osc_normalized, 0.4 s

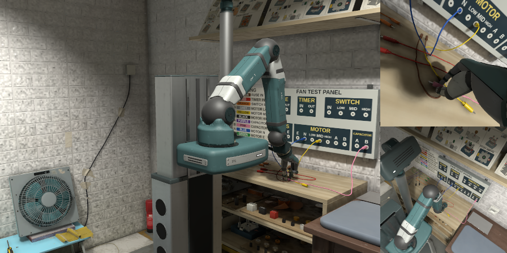R 42 474 16, -14 4 -99, 20 98 1, 0, tips 16 37 124, 16 60 125, 7 44 73. Base. Camera 855 -847 457, -74 66 -14, 67 74 -1

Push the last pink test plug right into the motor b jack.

[-0.023, 0.047, 0.012, 0.056, 0.179, -0.216, 0.99, 0.000, 0.007, -0.002, 0.000, -0.010, -0.005, 0.000, 0.001, -0.014, 0.000, 0.000, 0.000]
